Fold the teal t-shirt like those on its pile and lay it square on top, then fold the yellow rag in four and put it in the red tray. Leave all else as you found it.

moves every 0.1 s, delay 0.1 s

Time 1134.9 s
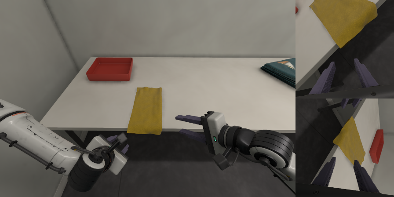C545 R528604318449561561468421552053e607593225 L465628310506579561580533450056e397543292 E500545

R498503498502501501500e472521483 L500500501504504502500e502506500
R496506496505501502500e483510475 L500500502509507505500e503516499
R494508496506502503500e490503471 L501500502512509507500e503522498
R494508496506502504500e491501471 L501499503513510507503e502522496
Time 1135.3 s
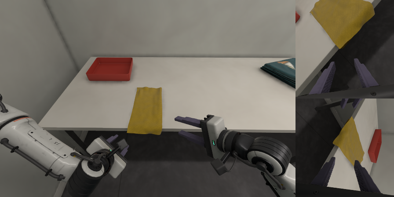C545 R527606317449556565472417548056e599599215 L465628310507573569573544447056e398549292 E500545

R494509496506502504500e490500472 L501499503512510507500e500521495
R494510497506502503500 L501499502512510507500e499520493
R493511497506502503500 L501499502513510507500e498519493
R493512497506502504503 L501499502513510507500e498518492
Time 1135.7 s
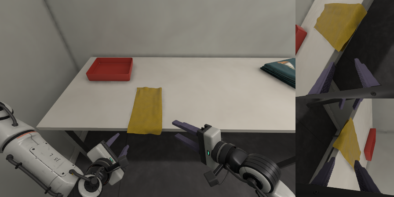C545 R524610316448547572477412541056e594599204 L466628312511559580559561447059e397557289 E500545

R493512497507501504500 L502498502512510507500e496515491
R493512497506501503500e489498481 L502498501512510507500e495514491
R493511497506501503500e483501481 L502499501512510507500e495513491
R493511497506502503500e482501482 L502498501513510507503e493512490
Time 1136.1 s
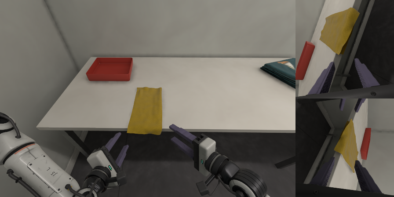C545 R521615314447537576483407533059e589598195 L466627312517545587543576452059e395563285 E500545

R493512498506502504500e486499486 L502498501512510507500e492510489
R493511498506501504500e490499490 L502498501512510507500e491509489
R493510498506501504503e497499495 L502498501512510507500e491508489
R494510498506502503500e504498500 L502499500512510507500e491506489
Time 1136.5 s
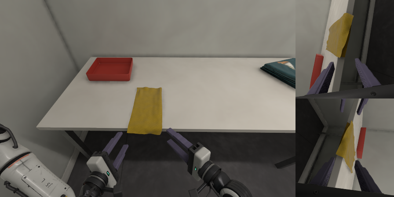C545 R518620314447526581489404524059e585598191 L467626313527531591527588462062e392567281 E500545

R495509499506502503500e508498504 L502498500512510507500e491505489
R495507499506501503504e509499506 L502498500512510507500e490504489
R496506499506501504500 L502498500512510507500e490503488
R497505499506501504500 L502498500513510507503e490503488
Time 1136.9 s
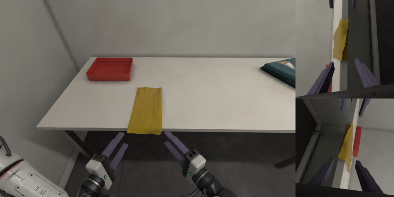C545 R516624313448515584495401515063e589598193 L468625313538518591512596476062e387569276 E500545

R498503500506501503500 L503498499512510507500e490502489
R499501500505502503500 L503498499512510507500e490500490
R500500500504501502500 L501498499509507505500
hold
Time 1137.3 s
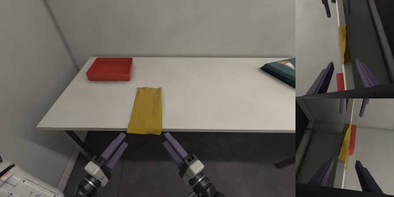C545 R515624313449506586499400507063e591598197 L469624312548506587500600493065e384570272 E500545

R500500500
hold
hold
hold
R497502503500502500497 L503501504500499500496e500504498
